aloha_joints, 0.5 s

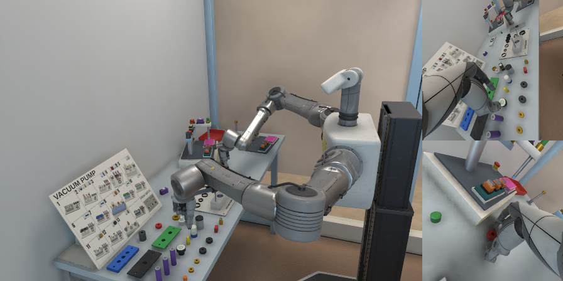R joints 82 65 -103 116 53 -85 135, 637 -345 787, 0 -2 -100, 53 -85 2, 22, tips 15 24 123, 17 78 124, 7 47 80, -11 44 71. L joints 55 97 -51 120 112 -50 -20, 545 377 932, 0 0 -100, -59 81 0, 18, tips 15 -27 134, 17 -75 135, 7 -47 80, -11 -44 71. Torso joints 596. Base. Camera 145 1240 1583, 31 -88 -36, -95 -31 -5
[0.959, 1.698, -0.892, 2.101, 1.961, -0.876, -0.354, 0.17, 0.015, -0.027, 0.134, 0.017, -0.075, 0.135, 0.007, -0.047, 0.080, -0.011, -0.044, 0.071, 1.424, 1.140, -1.794, 2.020, 0.924, -1.479, 2.359, 0.21, 0.015, 0.024, 0.123, 0.017, 0.078, 0.124, 0.007, 0.047, 0.080, -0.011, 0.044, 0.071, 0.596, 0.000, 0.000, 0.000]

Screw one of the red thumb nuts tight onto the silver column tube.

[0.959, 1.698, -0.892, 2.101, 1.961, -0.876, -0.354, 0.18, 0.015, -0.027, 0.134, 0.017, -0.075, 0.136, 0.007, -0.047, 0.080, -0.011, -0.044, 0.071, 1.418, 1.138, -1.795, 2.018, 0.916, -1.476, 2.363, 0.17, 0.016, 0.028, 0.123, 0.018, 0.074, 0.124, 0.007, 0.047, 0.080, -0.011, 0.044, 0.071, 0.596, 0.000, 0.000, 0.000]
